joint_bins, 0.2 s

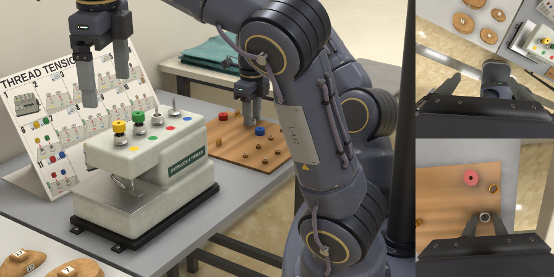R joints 22 42 -42 79 18 52 -42, 388 -585 24, 0 0 -100, -33 -94 0, 35. L joints -16 14 4 62 -21 110 14, 424 221 430, 0 0 -100, 0 -100 0, 110. Torso joints 401. Base. Camera -12 1118 808, 27 -86 -43, -96 -28 -3

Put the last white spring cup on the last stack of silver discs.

128 128 128 128 128 128 128 37 128 128 128 128 128 128 128 255 128 128 128 128
